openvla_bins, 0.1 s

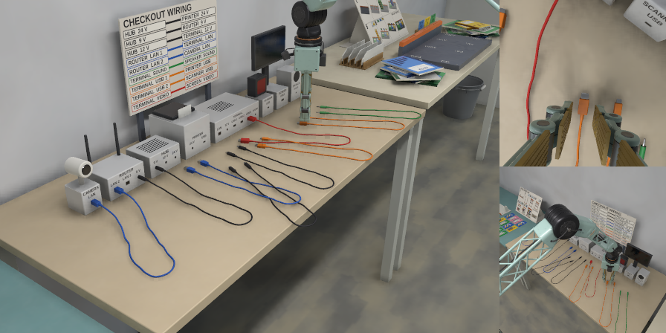R 193 -188 1889, 1 89 46, 15 -46 88, 32. Base. Camera 1567, -1 -88 -47

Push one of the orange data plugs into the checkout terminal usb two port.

128 132 130 128 128 128 43 128 128 128
